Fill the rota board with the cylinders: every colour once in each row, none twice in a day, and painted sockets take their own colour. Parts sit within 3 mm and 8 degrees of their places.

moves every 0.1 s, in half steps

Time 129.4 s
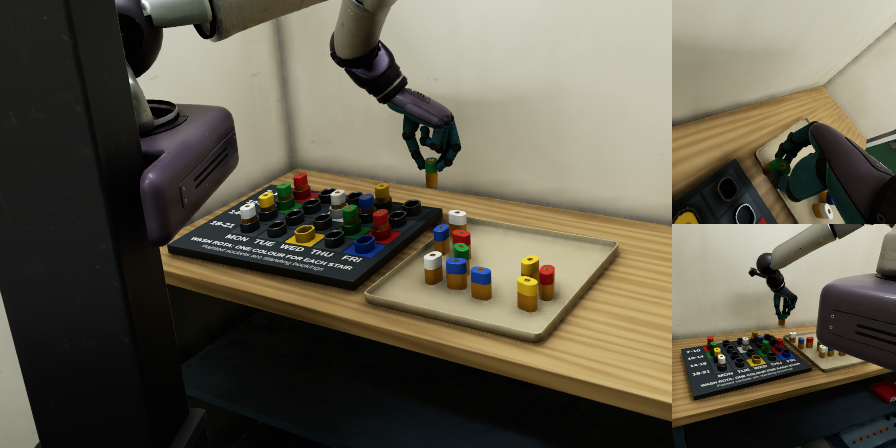C523 R527622608500600500598500480015t515531624i523561625m506561625r490542556l478541551e511526532

R392496584500540500500t501515495i499492497m499493497e438542612
R395496585500540500500i499492498m499492497
R396498582500540500500i499493498
R401498579500538500500
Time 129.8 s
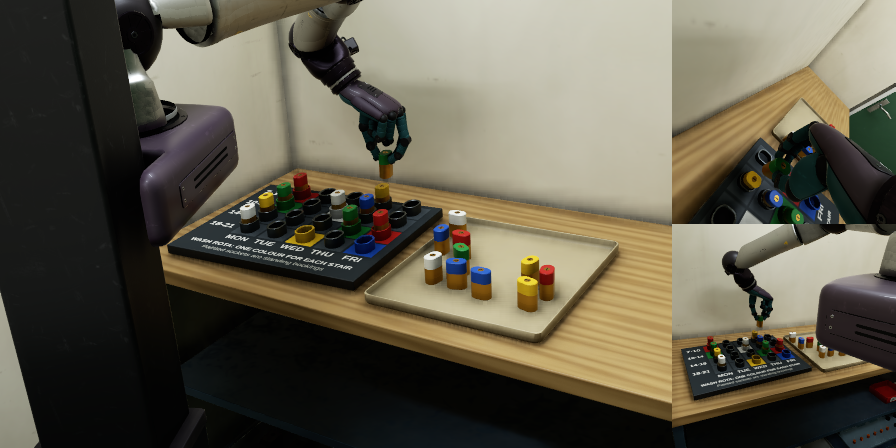C523 R509622623500600500590500457014t515531624i524561625m506561625r490543556l478542551e499533551

R413504569500530500500
R428510555500520500500
R451520538t501514496m500493497
R469526522
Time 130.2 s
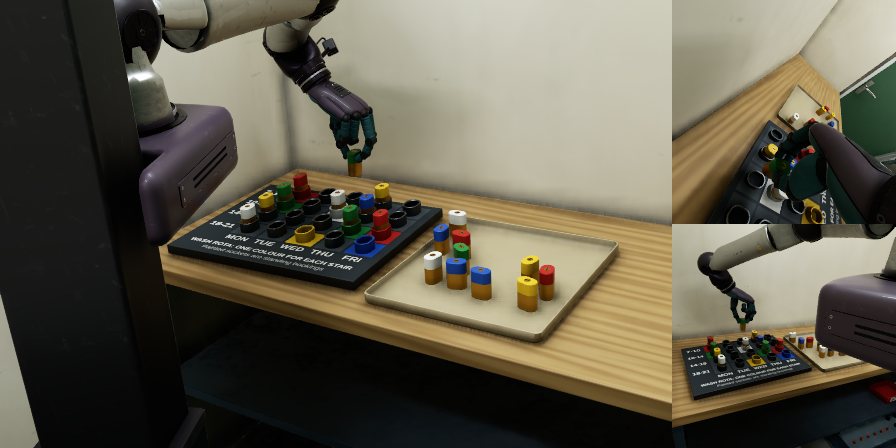C523 R497625632500600500584500446014t515531624i524561625m506561625r490543556l478542551e486539564

R486526509
R497520502t501513496
hold
hold
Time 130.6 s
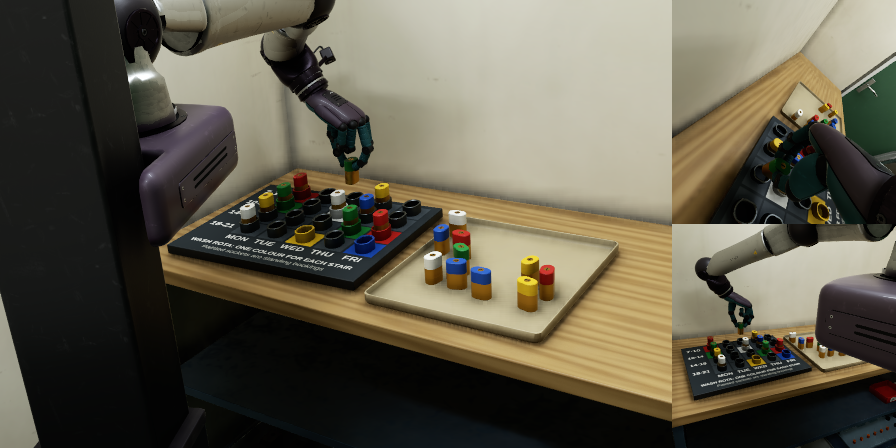C523 R496628633500600500584500446015t515531624i524561625m506561625r490543556l478542551e483542565

hold
R499498498500502500500t501512497i499494498
hold
Rm500494497
hold
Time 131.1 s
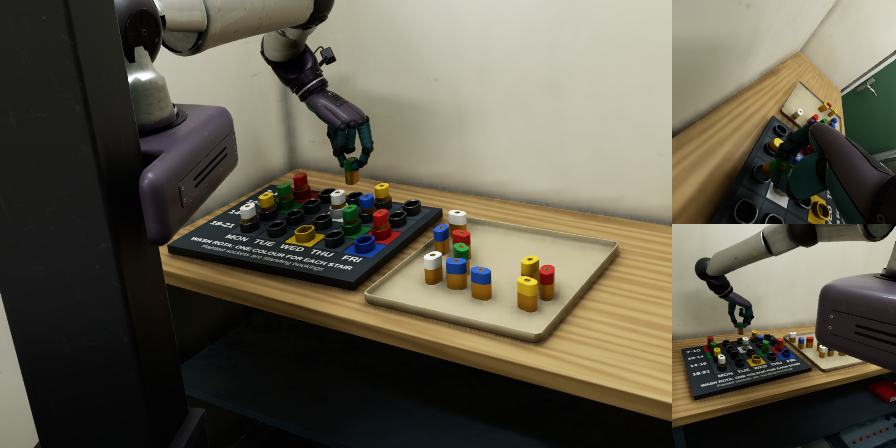C523 R496628633500600500584500446015t515531624i524561625m506561625r490543556l478542551e483542566

hold
hold
R501498497
R502498496
hold
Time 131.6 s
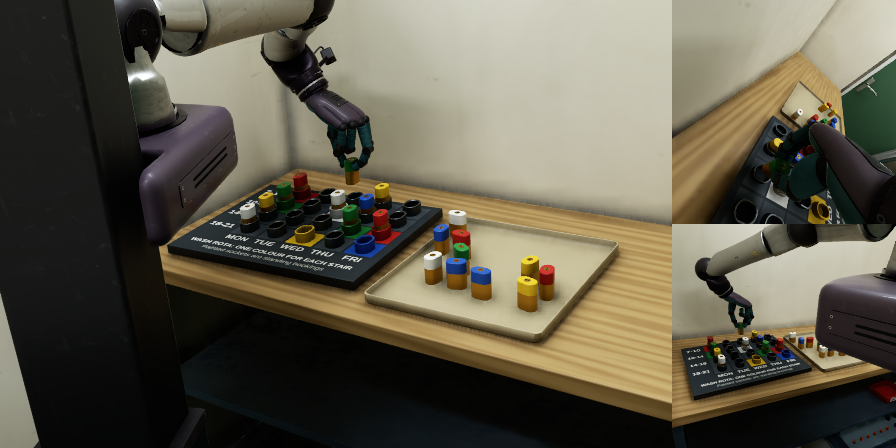C523 R496628633500600500584500446015t515531624i524561625m506561625r490543556l478542551e483542566

hold
hold
R501510497
R501522497
R501532497500502500500
